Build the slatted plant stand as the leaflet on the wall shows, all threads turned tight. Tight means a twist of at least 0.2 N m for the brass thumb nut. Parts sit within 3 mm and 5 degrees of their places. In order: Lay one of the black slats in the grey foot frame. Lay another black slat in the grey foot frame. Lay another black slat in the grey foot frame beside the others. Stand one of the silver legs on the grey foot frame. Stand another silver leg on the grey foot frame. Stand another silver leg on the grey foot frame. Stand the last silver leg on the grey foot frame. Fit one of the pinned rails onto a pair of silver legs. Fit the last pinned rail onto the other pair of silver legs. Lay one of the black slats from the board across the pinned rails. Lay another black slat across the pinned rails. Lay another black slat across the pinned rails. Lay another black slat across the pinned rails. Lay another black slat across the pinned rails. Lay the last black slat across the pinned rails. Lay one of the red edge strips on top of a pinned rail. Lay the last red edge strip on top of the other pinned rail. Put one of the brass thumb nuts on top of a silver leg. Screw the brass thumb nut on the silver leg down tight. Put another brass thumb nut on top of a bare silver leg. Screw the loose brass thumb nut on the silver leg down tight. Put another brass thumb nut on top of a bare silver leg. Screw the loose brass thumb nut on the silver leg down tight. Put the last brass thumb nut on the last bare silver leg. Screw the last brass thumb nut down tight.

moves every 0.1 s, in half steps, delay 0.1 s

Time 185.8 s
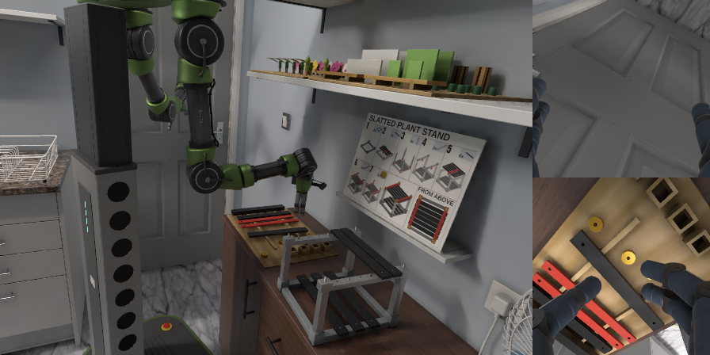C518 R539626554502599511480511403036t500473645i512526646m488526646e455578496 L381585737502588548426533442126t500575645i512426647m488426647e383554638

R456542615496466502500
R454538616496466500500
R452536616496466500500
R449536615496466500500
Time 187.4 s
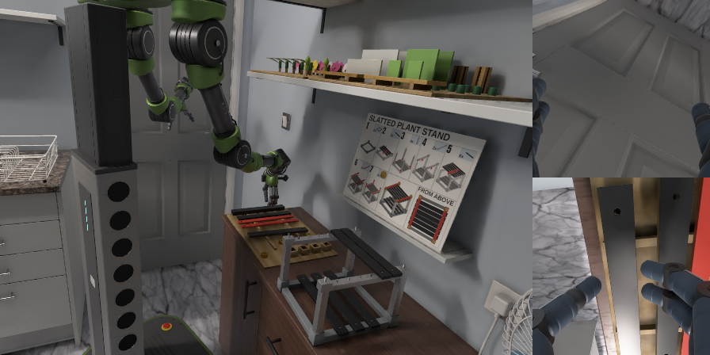C518 R513646614500600500539500408036t500473645i512526646m488526646e473568529 L381585737502588548426533442126t500575645i512426647m488426647e383554638

hold
hold
hold
R500498496
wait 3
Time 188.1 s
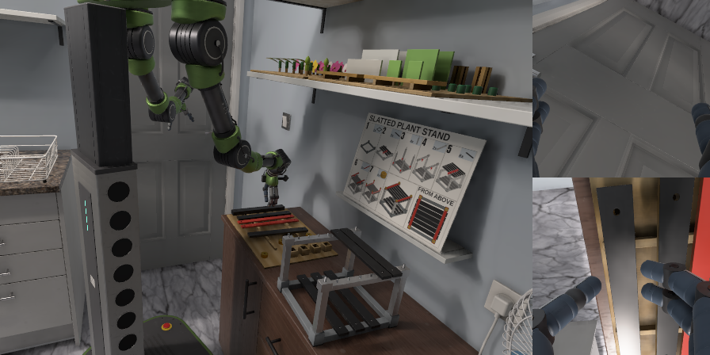C518 R513646614500600500539500408036t500473645i512526646m488526646e473568529 L381585737502588548426533442126t500575645i512426647m488426647e383554638

R500510496
R502522495
R502530495
R501528497
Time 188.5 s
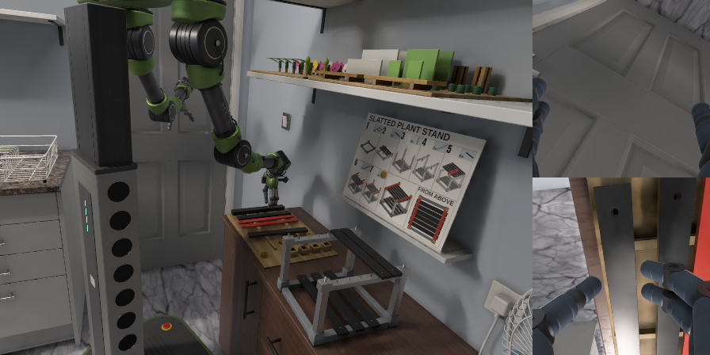C518 R513649614500600500539500408036t500473645i512526646m488526646e473568529 L381585737502588548426533442126t500575645i512426647m488426647e383554638

R501518497
hold
hold
hold
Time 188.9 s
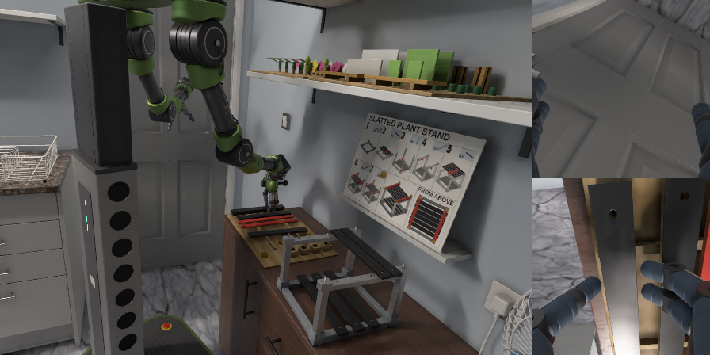C518 R513652614500600500539500408036t500473645i512526646m488526646e474567530 L381585737502588548426533442126t500575645i512426647m488426647e383554638

Rt500504500i500495500m500496500
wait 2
Rt500504500i500495500m500496500
Rt500499500i500499500
Rm500496500
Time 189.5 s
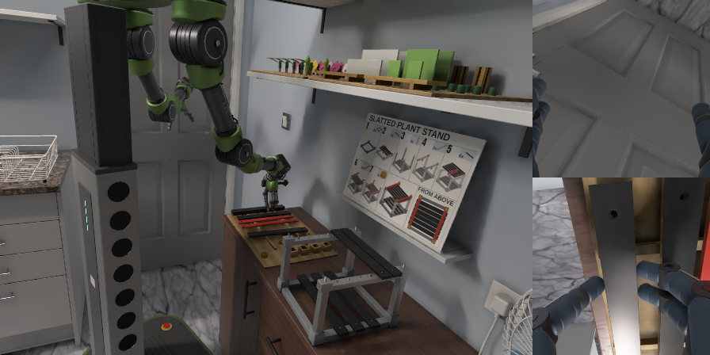C518 R513652614500600500539500408028t500476645i512521647m488521646e474567530 L381585737502588548426533442126t500575645i512426647m488426647e383554638

Rt500504499i500496499m500498500
Rt500511497i500492498m500495499
Rt500516495i500489496m500492497
hold
Ri500489497m500490497
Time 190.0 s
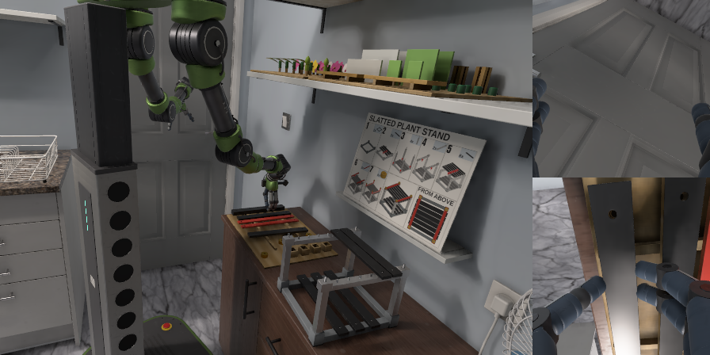C518 R513652614500600500539500408025t500478645i512520646m488520646e474567530 L381585737502588548426533442126t500575645i512426647m488426647e383554638

hold
hold
R499482498i500488496
R500466496
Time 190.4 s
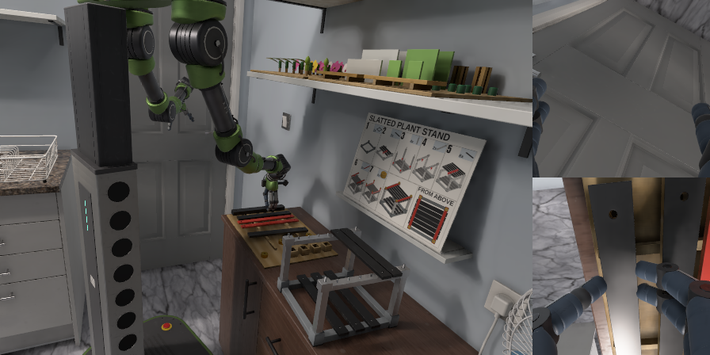C518 R513652614500600500539500408025t500478645i512520647m488520646e474567530 L381585737502588548426533442126t500575645i512426647m488426647e383554638

R508460483502504499500
R517464464503510501500
R531468433503518501500
R545466407503526503500
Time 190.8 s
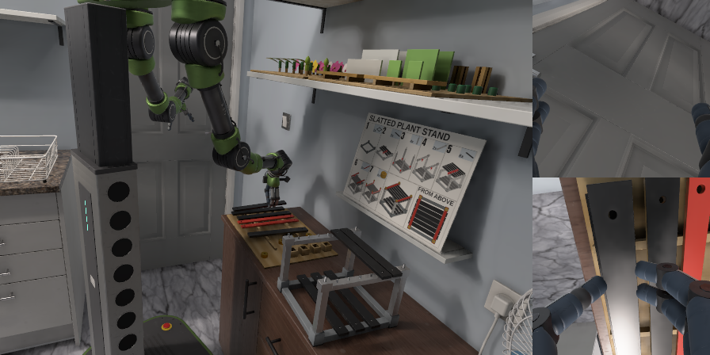C518 R515646611500600501536501407025t500478645i512520646m488520646e472569526 L381585737502588548426533442126t500575645i512426647m488426647e383554638

R554464387505530502500
R555462380505532502500
R553462379505534502500
R552460382505534502500
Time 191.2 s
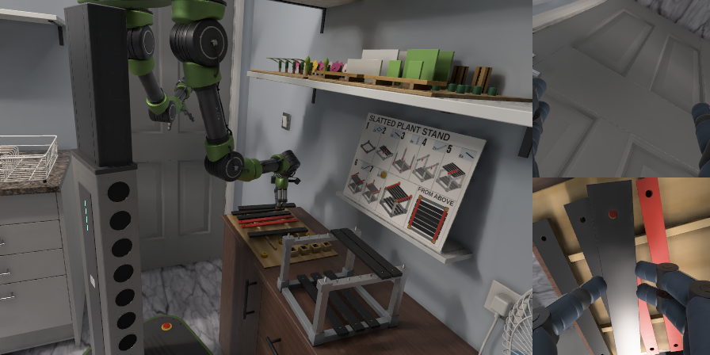C518 R524640593499600504519504402025t500478645i512520646m488520646e468574513 L381585737502588548426533442126t500575645i512426647m488426647e383554638

R549458381507534501500
R547454382506534499500
R544452379506534499500
R542450380506534499500
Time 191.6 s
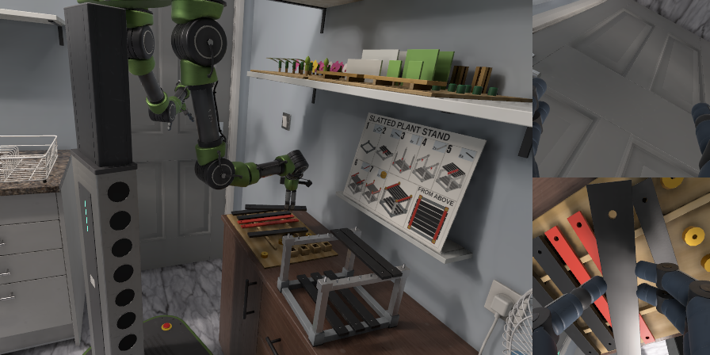C518 R532633573500600509499509400025t500478645i512520646m488520646e461577502 L381585737502588548426533442126t500575645i512426647m488426647e383554638

R539450379506532499500
R537448380506532499500
R535448379506532499500
R535448379505534498500
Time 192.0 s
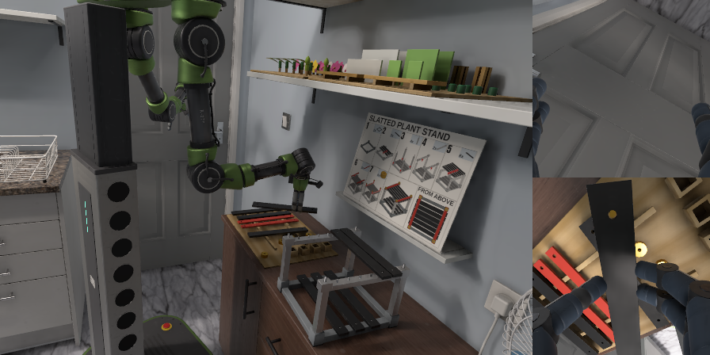C518 R539624552502599513480513403025t500478645i512520646m488520646e455578496 L381585737502588548426533442126t500575645i512426647m488426647e383554638

R532450378505534498500
R532452378505534498500
R531454376505534498500
R533456375504534498500
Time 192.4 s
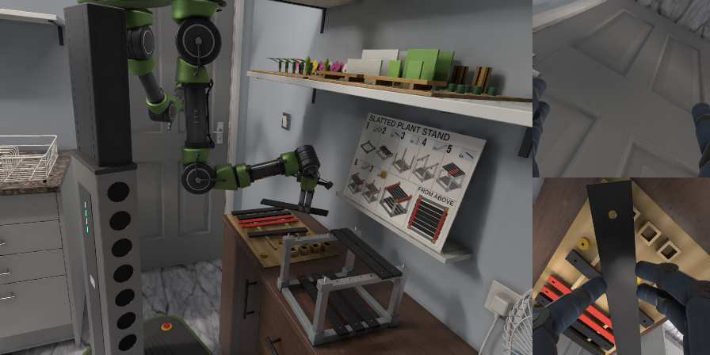C518 R546614529507598517459518411025t500478645i512520646m488520646e450578493 L381585737502588548426533442126t500575645i512426647m488426647e383554638

R532460373504534498500
R532464373504534498500
R534468372505534496500
R533474371505534496500
